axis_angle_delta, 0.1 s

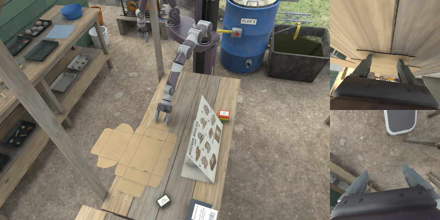R 331 -268 165, 3 0 -100, 0 100 0, 94. L 699 460 21, 61 29 -74, -43 90 0, 70. Base. Camera 1187 1310 1288, -34 -55 -76, -79 61 -8

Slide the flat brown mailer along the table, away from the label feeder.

right position: 0.0 0.0 0.0
left position: -2.7 -2.2 -0.6; rotation: -0.46 0.88 0.09 2.7; gripper: 7.0
base: 0.0 0.0 0.0
